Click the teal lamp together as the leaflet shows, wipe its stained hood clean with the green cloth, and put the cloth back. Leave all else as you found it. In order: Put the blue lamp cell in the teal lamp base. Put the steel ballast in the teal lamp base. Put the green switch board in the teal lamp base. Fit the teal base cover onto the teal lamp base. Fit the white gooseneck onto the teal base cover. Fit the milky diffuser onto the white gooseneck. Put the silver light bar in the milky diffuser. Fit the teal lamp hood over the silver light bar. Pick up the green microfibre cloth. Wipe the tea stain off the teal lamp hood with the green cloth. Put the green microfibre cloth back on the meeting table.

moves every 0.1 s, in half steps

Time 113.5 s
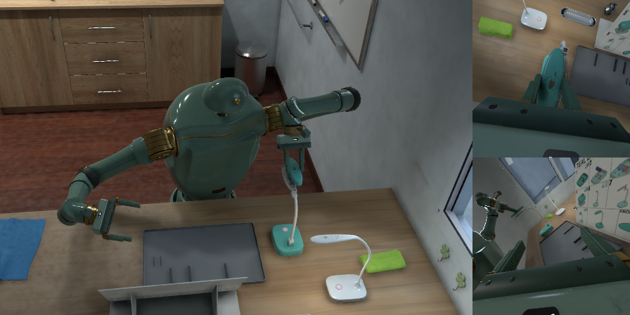C539 R429827555599507489487540409110e372845630 L563805602510587452402500481038e615769668

L475512496503500501500
L489510498
L497510499
L499512498
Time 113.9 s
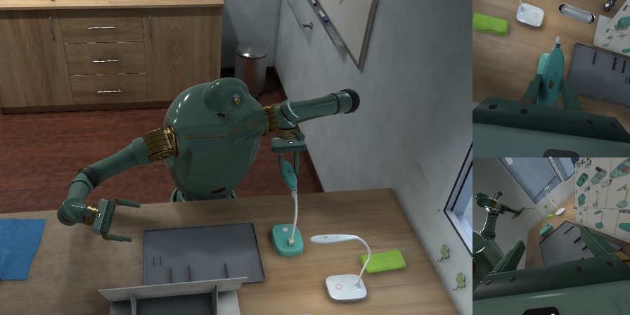C539 R429827555599507489487540409110e372845630 L560807601510588453402500481038e614769665

L500510500
L500506500
hold
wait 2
L500506500
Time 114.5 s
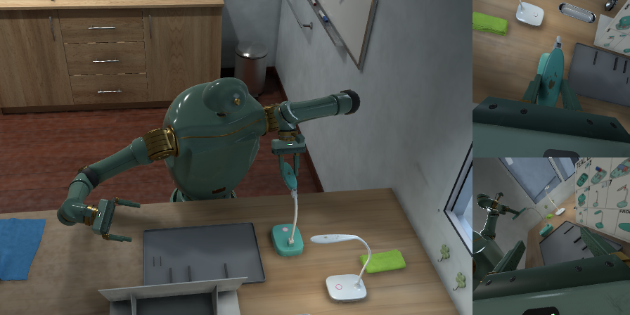C539 R429827555599507489487540409110e372845630 L560809600510588453402500481038e614769665

L500510500
L500512500
L500516500
hold
